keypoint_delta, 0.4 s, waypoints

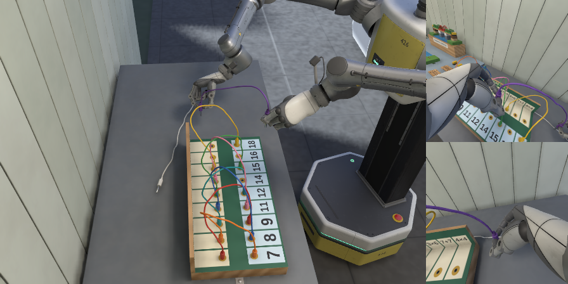R -43 940 1120, -18 71 -68, -97 0 25, 1, tips 18 38 122, 19 63 124, 7 48 71, -11 45 62. L 156 746 852, -55 71 45, 63 0 78, 2, tips 17 -37 122, 19 -62 124, 7 -48 70, -11 -46 62. Base. Camera 1056, 0 71 71, 100 0 0

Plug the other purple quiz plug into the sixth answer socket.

R498502501497499500505499498t500505499i501494498m500500499r500500500 L498501501497500496502500502t501494498i501505497m500500499r500500500 B464513532
